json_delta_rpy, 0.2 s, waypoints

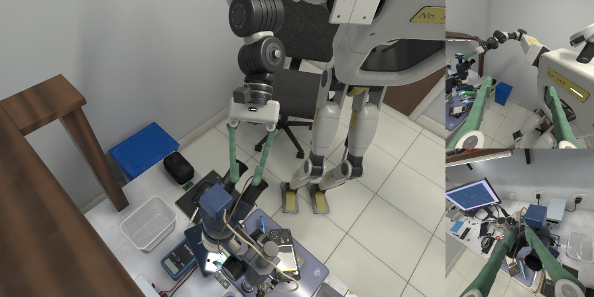R 558 -565 454, 77 -9 -63, -23 -96 -14, 26. L 416 48 634, -50 -85 -16, -87 48 12, 124. Camera 857 -642 960, -59 5 -81, 0 100 5

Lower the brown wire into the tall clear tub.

{"right": {"position": {"x": 14.3, "y": -1.5, "z": -11.0}, "rotation": {"roll": 0.0, "pitch": -0.1, "yaw": 0.2}}, "left": {"position": {"x": 0.1, "y": 0.1, "z": 0.1}}}
